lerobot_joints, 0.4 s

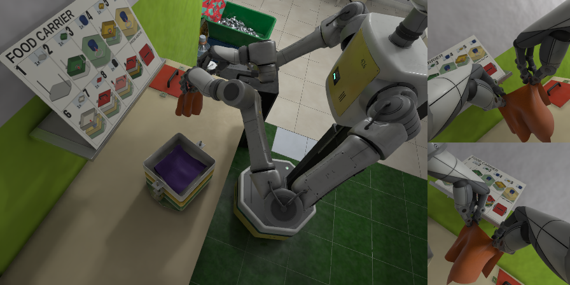R joints 37 13 -46 122 -20 -94 58, 621 -14 1180, 53 9 -84, 85 -7 53, 0, tips 18 44 134, 25 56 136, 6 60 134, -11 51 131. L joints 43 43 -43 123 26 -58 48, 659 66 1180, 36 -32 -88, -76 44 -47, 0, tips 17 -40 136, 26 -55 136, 7 -57 137, -11 -51 132. Torso joints 861. Base. Camera 612 705 1817, -7 -55 -83, -99 -8 14
{"right_j1.pos": 37.3, "right_j2.pos": 12.6, "right_j3.pos": -45.9, "right_j4.pos": 121.7, "right_j5.pos": -20.3, "right_j6.pos": -94.1, "right_j7.pos": 58.2, "right_grip.pos": 0, "right_thumb_x.pos": 17.5, "right_thumb_y.pos": 44.2, "right_thumb_z.pos": 133.8, "right_index_x.pos": 25.0, "right_index_y.pos": 55.6, "right_index_z.pos": 136.1, "right_middle_x.pos": 6.2, "right_middle_y.pos": 59.5, "right_middle_z.pos": 133.8, "right_ring_x.pos": -11.0, "right_ring_y.pos": 51.3, "right_ring_z.pos": 131.2, "left_j1.pos": 43.1, "left_j2.pos": 43.3, "left_j3.pos": -43.2, "left_j4.pos": 123.2, "left_j5.pos": 25.6, "left_j6.pos": -57.7, "left_j7.pos": 48.0, "left_grip.pos": 0, "left_thumb_x.pos": 16.6, "left_thumb_y.pos": -39.5, "left_thumb_z.pos": 135.9, "left_index_x.pos": 25.9, "left_index_y.pos": -54.6, "left_index_z.pos": 135.8, "left_middle_x.pos": 6.6, "left_middle_y.pos": -57.2, "left_middle_z.pos": 136.6, "left_ring_x.pos": -11.2, "left_ring_y.pos": -51.1, "left_ring_z.pos": 131.6, "t1.pos": 860.9, "forward.pos": 0.0, "left.pos": 0.0, "turn_left.pos": 0.0}

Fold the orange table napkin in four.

{"right_j1.pos": 37.3, "right_j2.pos": 12.5, "right_j3.pos": -45.9, "right_j4.pos": 121.6, "right_j5.pos": -20.4, "right_j6.pos": -94.2, "right_j7.pos": 58.3, "right_grip.pos": 0, "right_thumb_x.pos": 18.5, "right_thumb_y.pos": 60.2, "right_thumb_z.pos": 127.8, "right_index_x.pos": 22.4, "right_index_y.pos": 41.3, "right_index_z.pos": 130.5, "right_middle_x.pos": 6.2, "right_middle_y.pos": 58.7, "right_middle_z.pos": 133.3, "right_ring_x.pos": -11.1, "right_ring_y.pos": 51.9, "right_ring_z.pos": 131.7, "left_j1.pos": 43.1, "left_j2.pos": 43.3, "left_j3.pos": -43.2, "left_j4.pos": 123.2, "left_j5.pos": 25.6, "left_j6.pos": -57.6, "left_j7.pos": 48.0, "left_grip.pos": 0, "left_thumb_x.pos": 18.5, "left_thumb_y.pos": -53.2, "left_thumb_z.pos": 131.8, "left_index_x.pos": 23.4, "left_index_y.pos": -46.7, "left_index_z.pos": 133.6, "left_middle_x.pos": 6.3, "left_middle_y.pos": -52.1, "left_middle_z.pos": 134.4, "left_ring_x.pos": -11.2, "left_ring_y.pos": -51.8, "left_ring_z.pos": 131.2, "t1.pos": 860.9, "forward.pos": 0.0, "left.pos": 0.0, "turn_left.pos": 0.0}
